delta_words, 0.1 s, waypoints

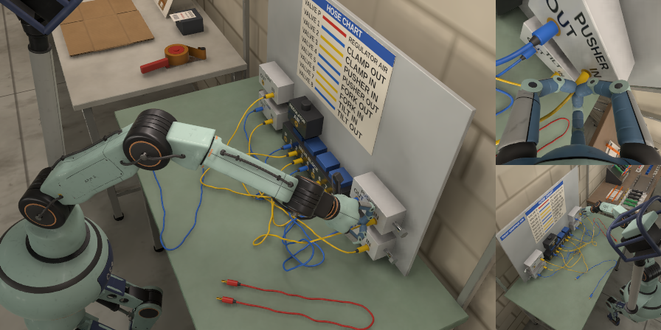R 293 947 762, 69 68 24, 60 -36 -71, 2, tips 0 -11 133, 3 2 129, -10 5 134. Base. Camera 1105, 0 70 72, 100 0 0

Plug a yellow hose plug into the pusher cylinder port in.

R right 12 down 4 away 2 tipaway 0 close 2t500512493i494497496m515492489 B500500500
